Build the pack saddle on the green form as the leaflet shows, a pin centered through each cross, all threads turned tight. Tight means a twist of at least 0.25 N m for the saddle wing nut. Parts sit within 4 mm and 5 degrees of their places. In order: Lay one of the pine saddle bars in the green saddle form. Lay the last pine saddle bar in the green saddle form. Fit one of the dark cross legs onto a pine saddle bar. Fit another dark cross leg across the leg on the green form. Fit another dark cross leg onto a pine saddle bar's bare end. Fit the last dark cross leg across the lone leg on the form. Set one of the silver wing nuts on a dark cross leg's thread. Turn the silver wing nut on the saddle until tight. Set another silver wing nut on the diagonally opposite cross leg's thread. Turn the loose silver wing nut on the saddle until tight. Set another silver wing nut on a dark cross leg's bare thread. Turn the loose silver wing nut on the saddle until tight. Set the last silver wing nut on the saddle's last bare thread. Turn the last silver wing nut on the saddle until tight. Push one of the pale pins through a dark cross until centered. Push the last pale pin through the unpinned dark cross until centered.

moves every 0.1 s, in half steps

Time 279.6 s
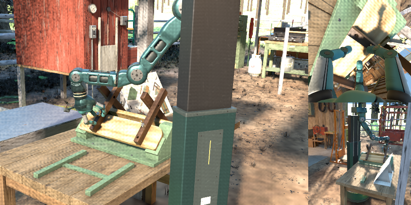C514 R430627664540571558530430564044t500469653i525514651m473515652e479570640

R507458541i502501501
R514486543499498497500i502501501
R519510530
R524512511499498497500
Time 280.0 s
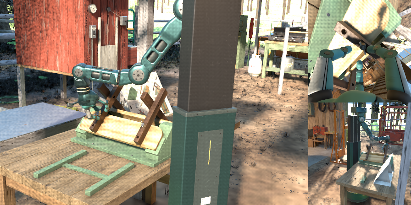C514 R434625672540571558529430565045t500469653i526515652m473515652e480571643

R525500494499498497500
R528498482499498497500
R523506476499498497500
R516514474499498497500
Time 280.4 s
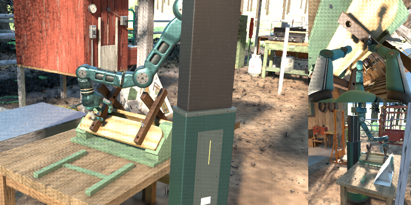C514 R438625668540571558527430567049t500469653i531518653m473515652e485574642

R506516477499498497500
R501512485i494497499
Ri493496498
R498506495i492495498
